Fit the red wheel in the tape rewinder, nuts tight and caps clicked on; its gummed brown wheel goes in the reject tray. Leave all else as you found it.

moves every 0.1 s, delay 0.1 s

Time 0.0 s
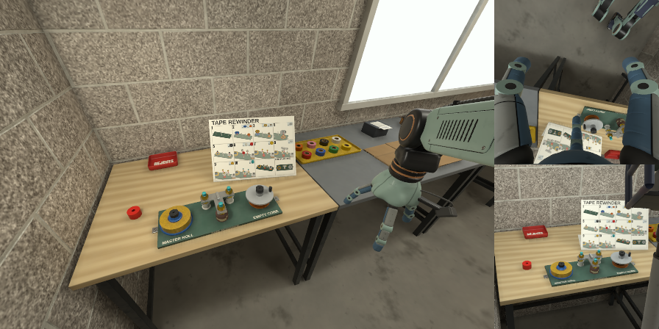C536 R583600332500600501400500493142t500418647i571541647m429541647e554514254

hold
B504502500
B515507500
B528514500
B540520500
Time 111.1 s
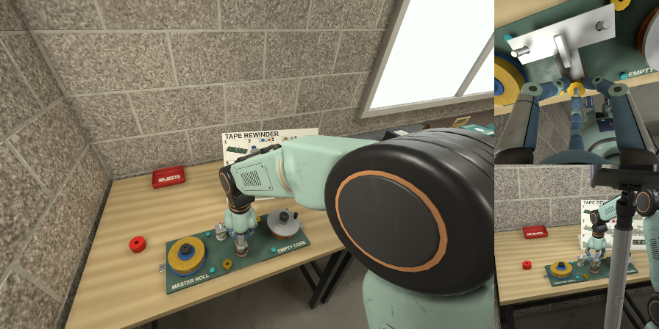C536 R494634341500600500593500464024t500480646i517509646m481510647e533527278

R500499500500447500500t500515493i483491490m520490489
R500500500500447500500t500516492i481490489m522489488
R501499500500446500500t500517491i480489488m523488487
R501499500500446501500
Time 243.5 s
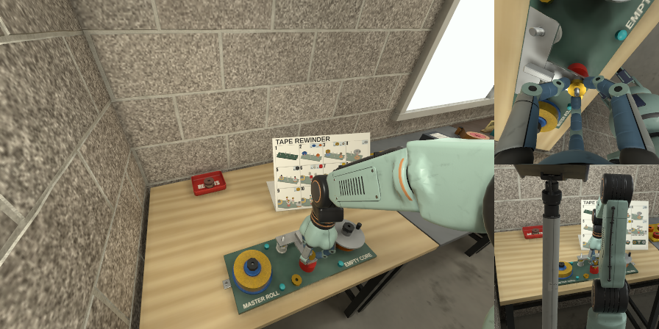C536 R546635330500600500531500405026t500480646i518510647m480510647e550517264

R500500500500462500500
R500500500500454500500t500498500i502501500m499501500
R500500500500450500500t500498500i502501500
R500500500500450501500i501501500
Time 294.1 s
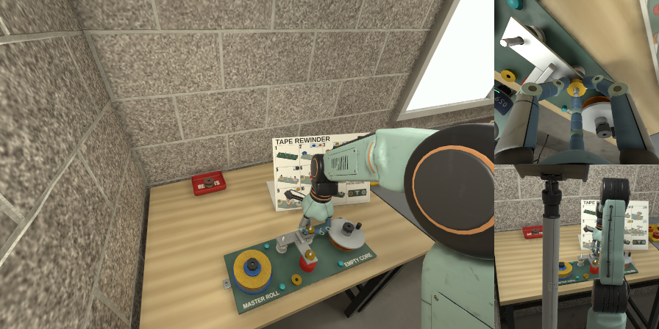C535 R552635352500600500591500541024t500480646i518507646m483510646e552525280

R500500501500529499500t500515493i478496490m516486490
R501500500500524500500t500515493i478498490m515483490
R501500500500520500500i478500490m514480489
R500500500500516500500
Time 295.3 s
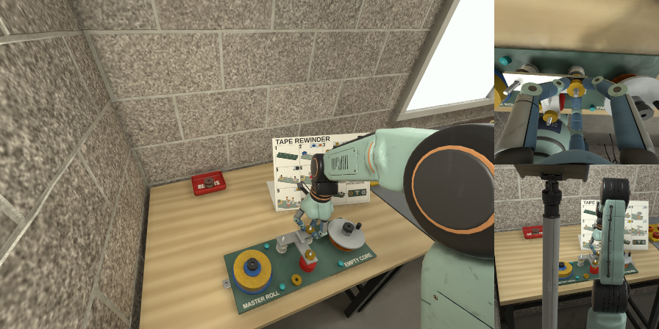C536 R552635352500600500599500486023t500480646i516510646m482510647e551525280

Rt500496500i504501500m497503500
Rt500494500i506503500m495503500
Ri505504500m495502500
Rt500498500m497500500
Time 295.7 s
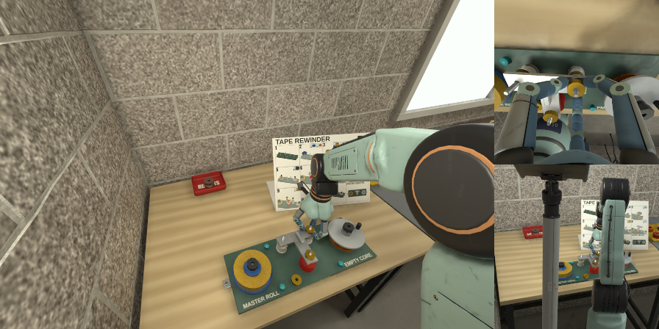C536 R552635352500600500599500486031t500476646i520510646m480513647e552525280

Ri502503500
R500496500i501501500
R500488500
R500480498501494500500
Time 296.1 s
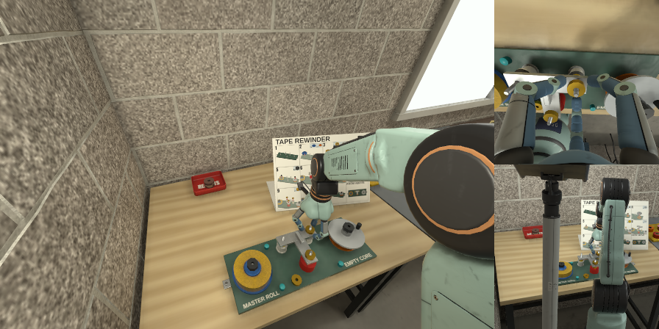C536 R552634352500600500599500486038t500473646i524514646m477514647e552525279

R498473495500483500500
R495474490500470500500
R493483486500458500500
R492490483499452500500
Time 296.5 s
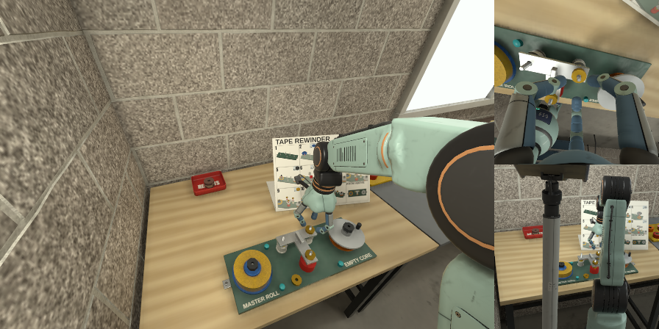C536 R550623348500600501598500519038t500473646i524514646m476514647e551520271

R491494482499451500500
R491496482500450501500
R491497482500450501500
R491498482499450500500
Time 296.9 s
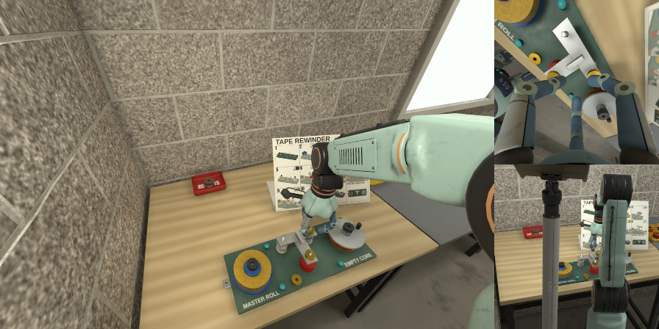C536 R547621340500600501558500581038t500473646i524514646m476514647e550517263

R491499482499450500500
R491500482499449500500
R491500482500450500500
R491502482500450501500
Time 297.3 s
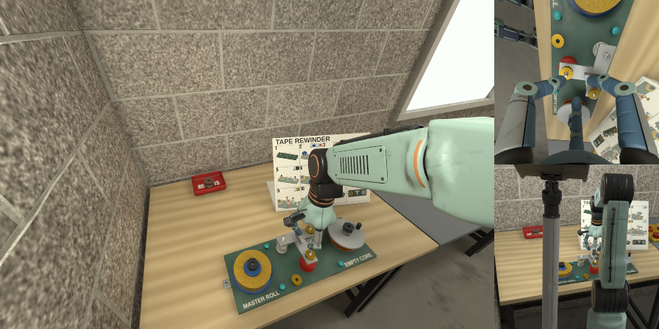C536 R543620333500600500495500600038t500473646i524514646m476514647e550515259

R492502482499450501500
R492503482499450500500
R491505483500450500500
R491509483500451500500
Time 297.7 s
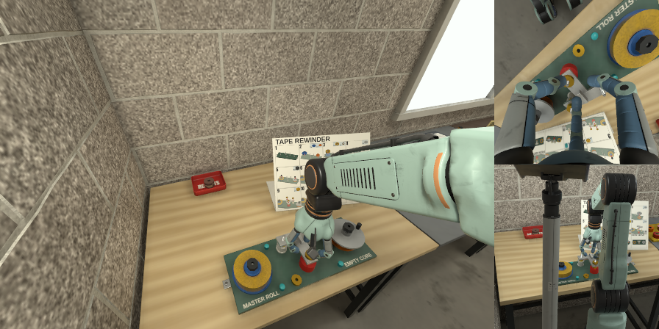C536 R539622324500600500421500561038t500473646i524514646m476514647e551513252

R492514483499452500500
R494522487499463500500
R497530494500481501500
R499529498
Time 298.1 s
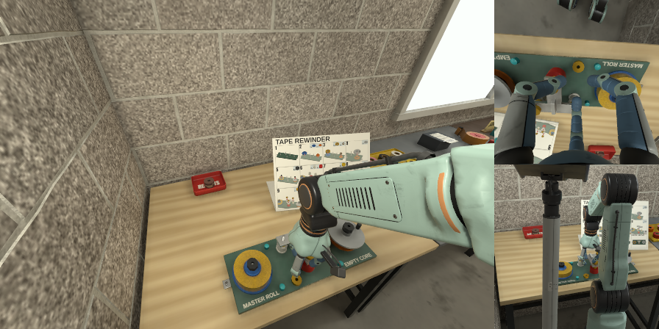C535 R536628319500600500400500507038t500473646i524514646m476514647e550513252

R500521500500500500500
R500511500
R500504500
hold
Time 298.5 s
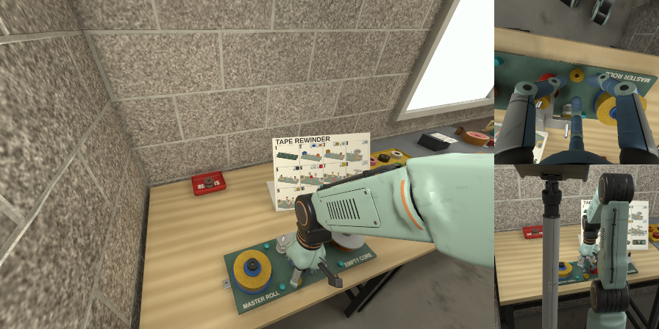C536 R536638318500600500400500502038t500473646i524514646m476514647e549515258

hold
hold
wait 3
R500507500
R501514500
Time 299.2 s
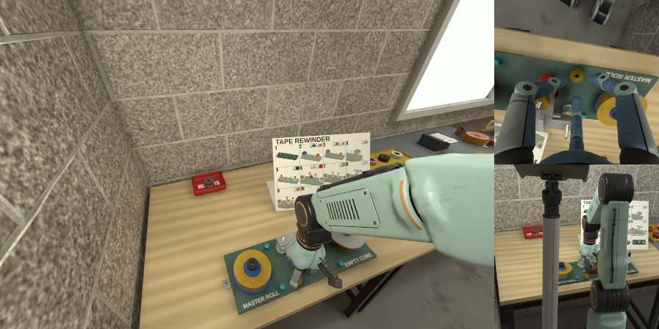C536 R536638318500600500400500503038t500473646i524514646m476514647e549515258

R501519500
R500521499
R500517499
R500510500
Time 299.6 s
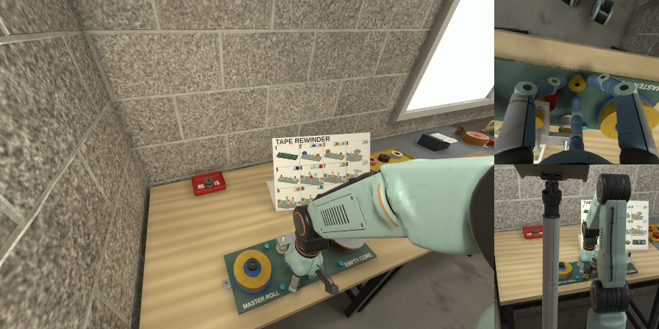C536 R536647318500600500400500503038t500473646i524514646m476514647e548517264

R500505500
hold
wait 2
Rt500504500i496498500m505497500
hold
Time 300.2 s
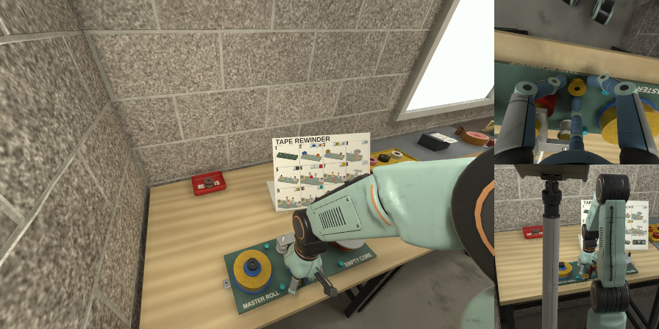C536 R536648318500600500400500503038t500473646i524514646m476514647e547518266

Rt500504500i496498500m505497499
Rt500504500i496498500m505497499
Rt500504500i496498500m505497500
Rt500504500i496498500m502499500
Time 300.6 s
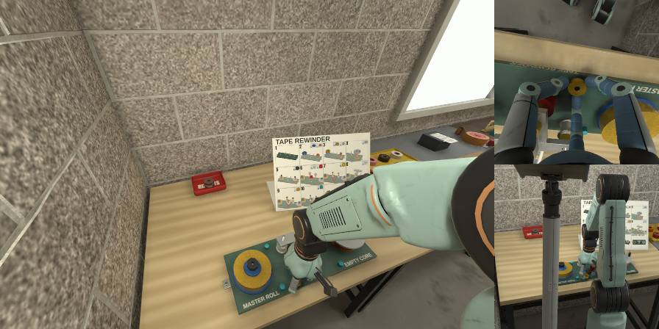C536 R536648318500600500400500503027t500479646i520511647m482510647e547518266

Rt500503499i496498498m504498498
Rt500508496i489493494m511494494
Rt500513493i482489490m518490489
Rt500514493i482489490m519489489
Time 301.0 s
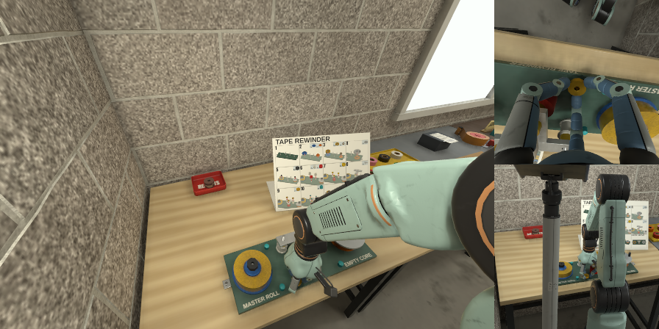C536 R536648318500600500400500503024t500480646i518510646m483510646e547518266

R500495500i482490490
R500488500
R500476500
R500461501m518490490
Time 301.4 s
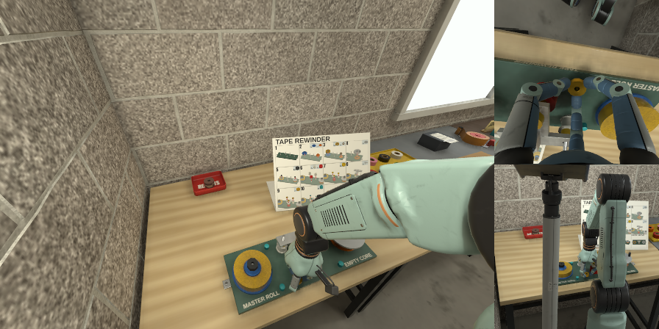C536 R536645318500600500400500503023t500481646i518510646m483509646e548517264

R500456501500498500500
R499460501500495500500
R497470507499485500500
R495479518499470500500
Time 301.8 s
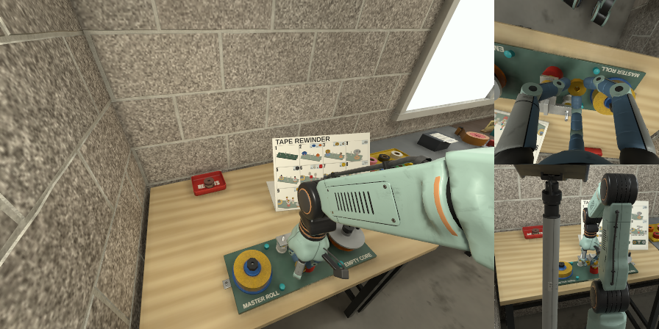C535 R535626319500600500400500491023t500481646i518510646m483509646e550513251

R493487526500458500500
R492493529500452500500
R492496529500449500500
R491499530500448501500
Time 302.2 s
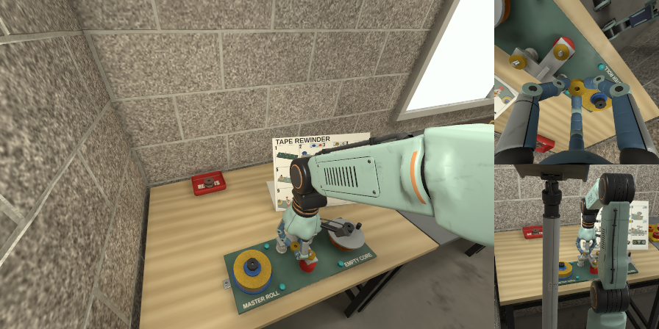C536 R533621330500600500423500436023t500481646i518510646m483509646e549514256

R491503528500452501500
R493507525500458500500
R495509519501467500500
R497510511501478501500
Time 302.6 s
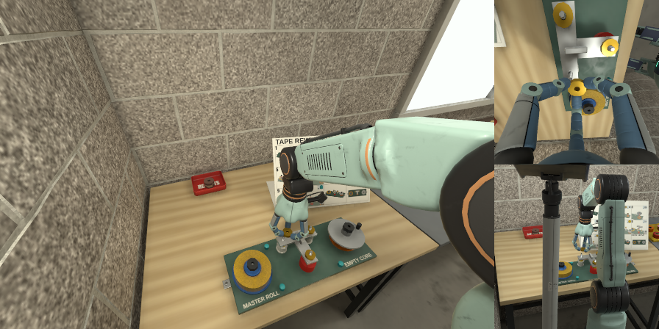C536 R529623341500600499480499402023t500481646i518510646m483509646e547518267

R498507505501488500500
R499503502500495500500
R500501500500499500500
hold
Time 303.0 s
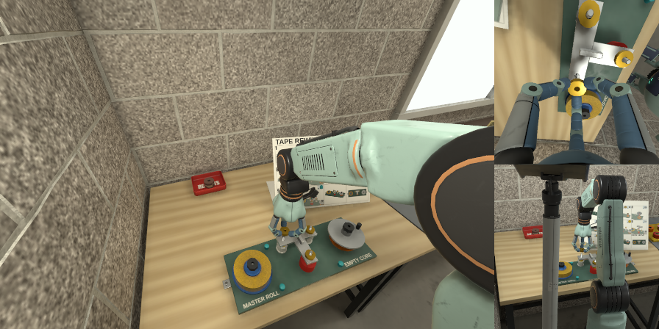C536 R528626343500600500497500400023t500481646i518510646m483509646e546520271

hold
hold
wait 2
R499502499
R499505499
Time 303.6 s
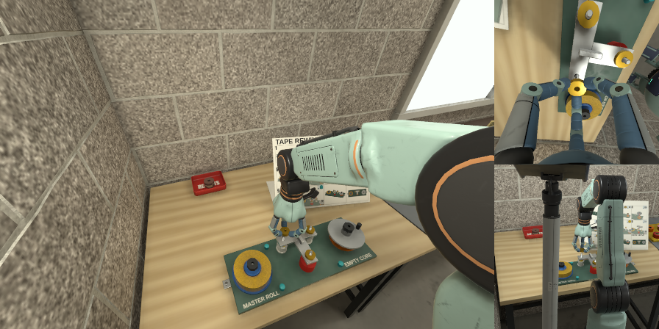C536 R528626343500600500496500400023t500481646i518510646m483509646e546520271

R499508500
R500508500
R500507500
R500506500
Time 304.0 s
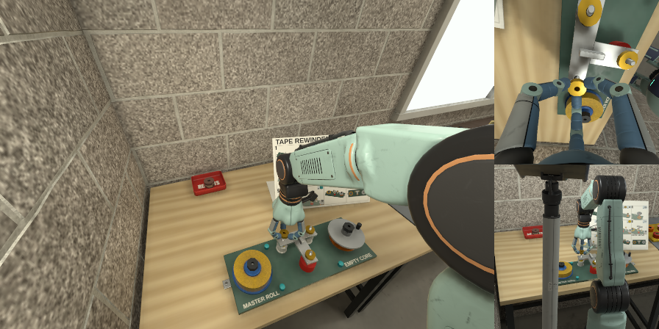C536 R528629343500600500496500400023t500481646i518510646m483509646e545521272

hold
R500501500
hold
hold
R500504500
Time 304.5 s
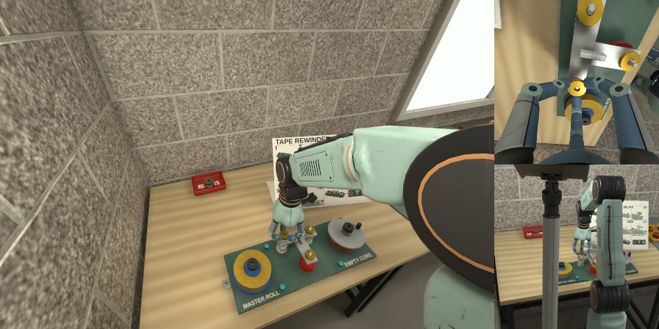C536 R528630343500600500496500400023t500481646i518510646m483509646e545521273

R500508500
R500509500
R500507500500501500500
R500504500500507500500
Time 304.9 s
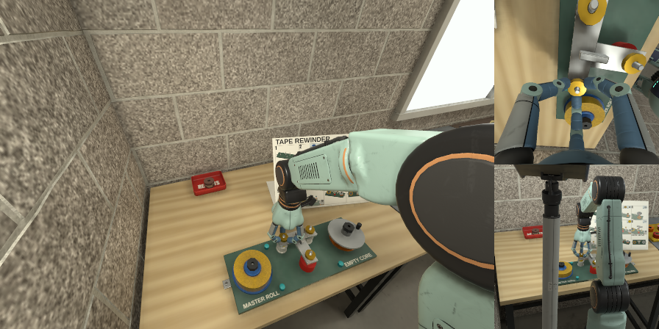C536 R528634343500600500496500400023t500481646i518511646m483510646e545522274

R500502500500514500500
R500502500500524500500
R500502500500533500500
R500502501500542500500
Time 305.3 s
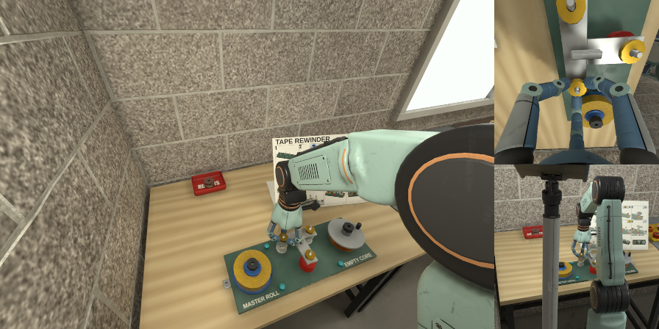C535 R528634343500600500463500407023t500481646i518510646m484510646e545522274

R500502501500550500500
R500502501500552500500
R500502501500553500500
R500502501500553499500
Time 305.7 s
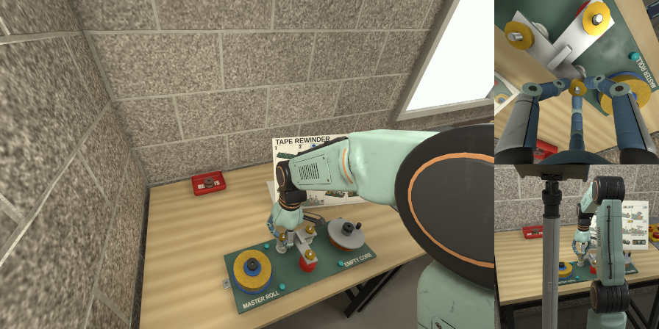C535 R528634344500600500413500450023t500481646i519510646m484510646e545522275

R500502501500552499500
R500502501500553500500
R500502501500554500500
R500502501500552500500i480492490m516489491
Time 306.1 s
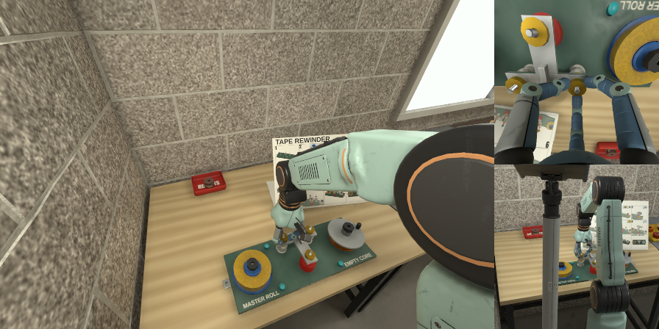C535 R528634344500600500404500527023t500481646i519509646m485510646e545522275

R500502501500552500500
R500501501500553500500
R500501501500553500500
R500502501501552499500
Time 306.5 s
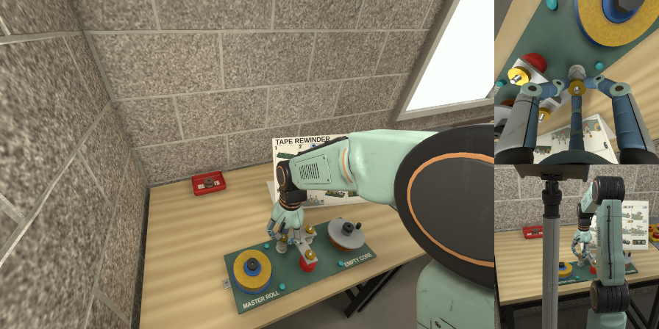C535 R528634343500600500452500588023t500480646i518510646m484509646e545522275

R500502501501553499500
R500501501500553500500
R501501501500552500500
R500501501500553500500
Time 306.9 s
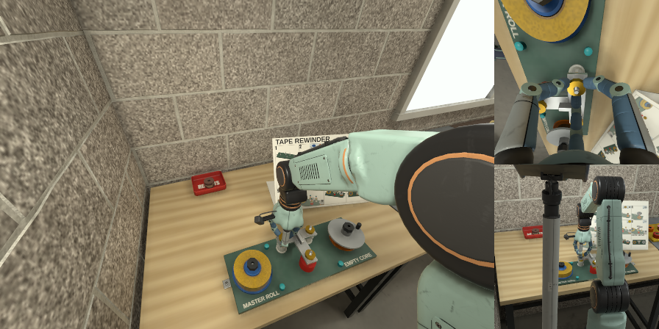C535 R528634343500600500528500596023t500480646i518510645m484508646e545522275

R500501500501553500500
R500501501501553499500i483492491
R500501501500553499500
R500501501500552500500
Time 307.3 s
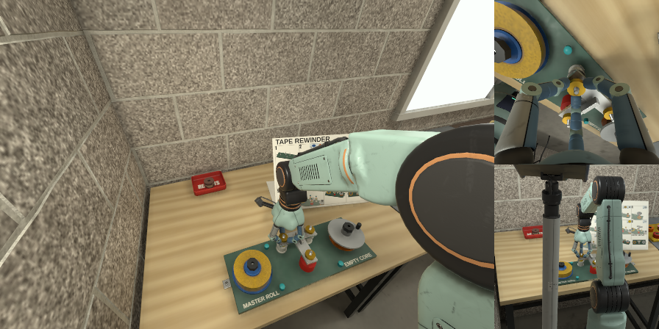C535 R528634343500600500592500538023t500480646i517510645m483508646e545522275

R500501501501553500500
R500501501501553500500
R500501501500553500500
R500501501500553500500
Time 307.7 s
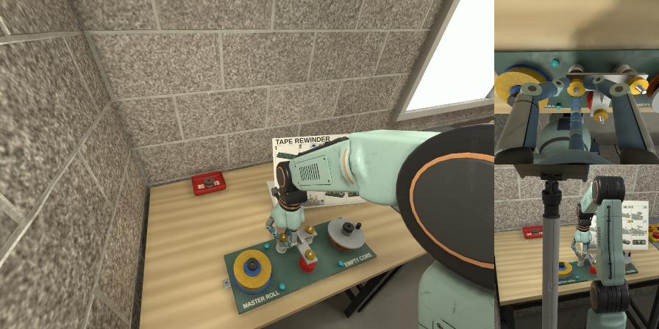C535 R528634343500600500592500461023t500480646i517510645m483508646e545522274

R500501501500551499500
R501501501500544499500i484490492m519491490
R501501501500534500500
R501501501500519500500
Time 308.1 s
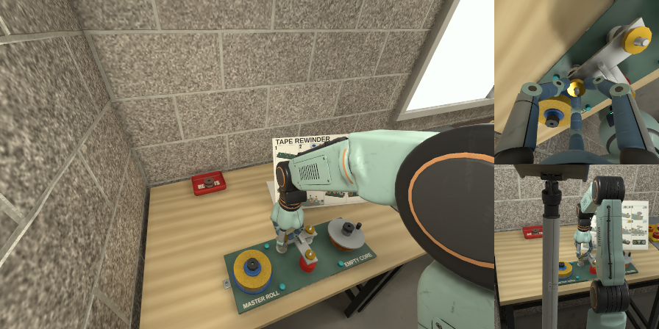C535 R528634343500600500554500416023t500480646i517510645m483509646e545522274

R501501501500507500500
hold
hold
R501501501500498499500t500507497i492495496m510495495
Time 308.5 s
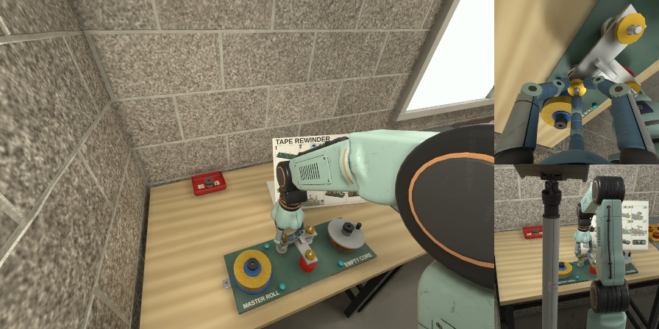C535 R528634343500600500544500410023t500481646i517510646m483509646e545522274

R501501501500494500500t500500499i499500500m501500500
R501501501500484500500t500498500i502501500m498501500
R501501501500472500500t500496500i503501500m498502500
R500501500500459500500
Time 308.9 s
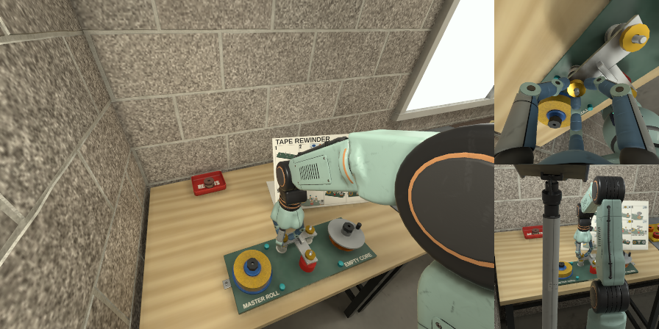C536 R528634343500600500565500424028t500478646i518512646m479510647e545522275

R500500500500450500500
R500500500500447500500
R500500500500446500500t500501500
R500500500500446501500
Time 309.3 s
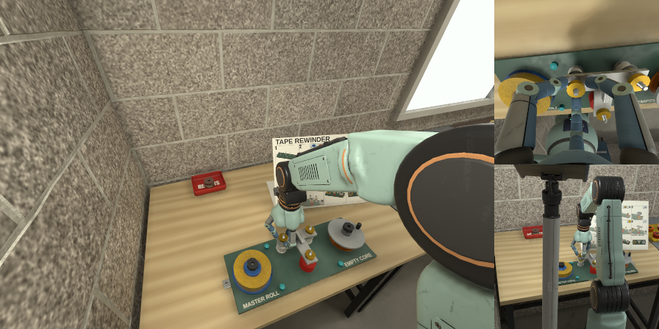C536 R528634343500600500600500492031t500477646i520512646m479512647e545522274

R500500500499446501500t500500501i501500500m499501500
R500500500499447500500t500499501
R500500500500446500500t500499500
R500500500500446501500t500499500
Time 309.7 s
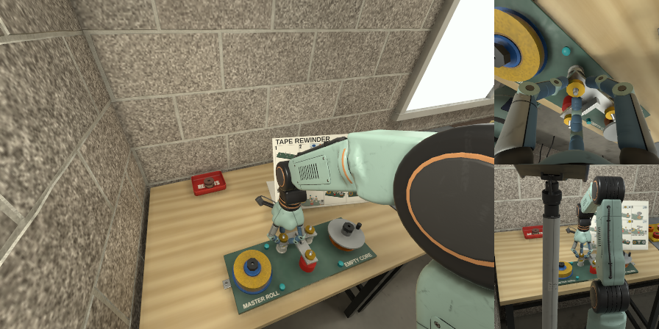C536 R528634343500600500580500559032t500476646i521512646m479512647e545522275

R500500500500446500500
R500500500500447500500i501500500
R500500500500446500500t500499500
R500500500500446500500
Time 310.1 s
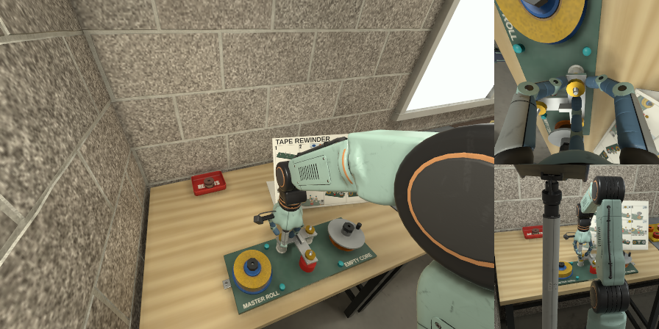C536 R528634343500600500511500599033t500476646i521512646m478513647e545522274

R500500500499447500500
R500500500499447500500
R500500500500446501500
R500500500500445501500
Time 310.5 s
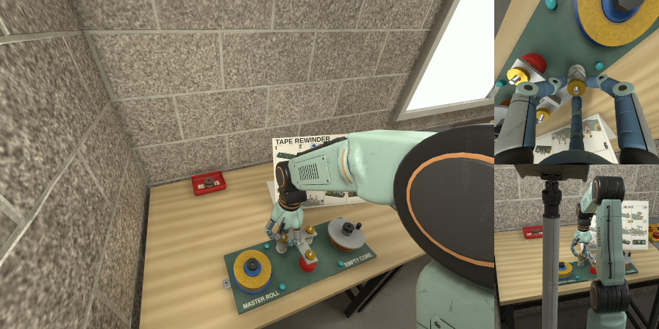C536 R528634343500600500435500576034t500475646i522512646m478513647e545522275

R500500500500446500500
R500500500500447500500
R500500500500446500500
R500500500500446500500
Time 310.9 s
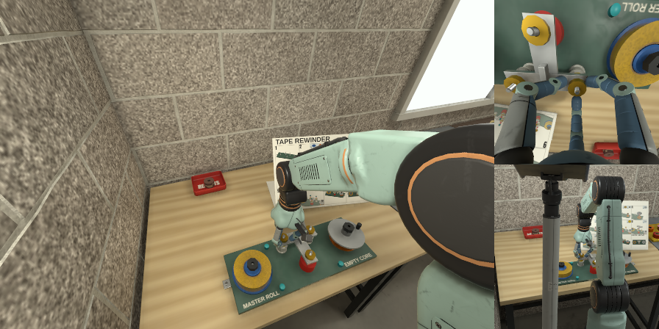C536 R528634343500600500400500504034t500475646i522512646m478513647e545522274

R500500500500446500500
R500500500500447500500
R500500500500447500500
R500500500500446500500
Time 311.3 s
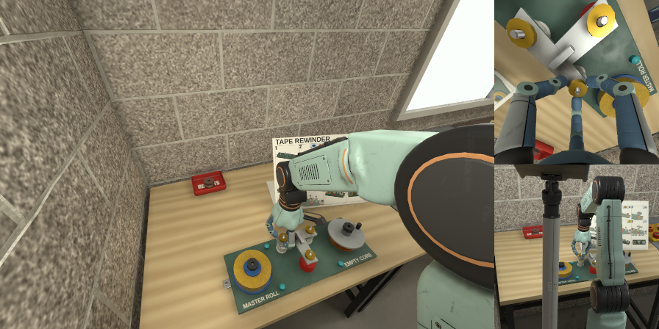C536 R528634343500600500436500423034t500475646i522512646m478513647e545522274

R500500500500448500500
R500500500500455500500
R500499500500466500500
R500499500500481500500
